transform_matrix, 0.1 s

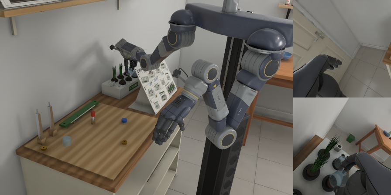R -18 -800 149, 0 -1 -100, -92 -40 0, 35, tips 14 21 125, 24 72 125, 6 71 125, -10 42 58, -21 42 52. L 428 145 325, 0 0 -100, -100 0 0, 96, tips 15 12 123, 21 -106 124, 4 -106 125, -13 -107 122, -28 -104 102. Base. Camera 959 704 835, -54 -71 -45, -81 58 5
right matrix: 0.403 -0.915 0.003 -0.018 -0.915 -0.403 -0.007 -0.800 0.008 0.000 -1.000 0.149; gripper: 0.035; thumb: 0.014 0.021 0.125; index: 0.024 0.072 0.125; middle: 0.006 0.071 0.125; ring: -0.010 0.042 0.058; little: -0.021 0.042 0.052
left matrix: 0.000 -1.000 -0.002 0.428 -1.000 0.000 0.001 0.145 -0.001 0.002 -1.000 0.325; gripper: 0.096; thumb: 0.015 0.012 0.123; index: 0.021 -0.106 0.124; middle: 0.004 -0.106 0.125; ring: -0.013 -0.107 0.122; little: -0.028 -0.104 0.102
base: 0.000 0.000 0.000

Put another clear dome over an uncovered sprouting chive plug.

right matrix: 0.403 -0.915 0.003 -0.015 -0.915 -0.403 -0.005 -0.799 0.006 -0.001 -1.000 0.128; gripper: 0.021; thumb: 0.014 0.029 0.123; index: 0.023 0.069 0.125; middle: 0.007 0.067 0.124; little: -0.021 0.041 0.053
left matrix: 0.000 -1.000 -0.003 0.428 -1.000 0.000 0.001 0.145 -0.001 0.003 -1.000 0.325
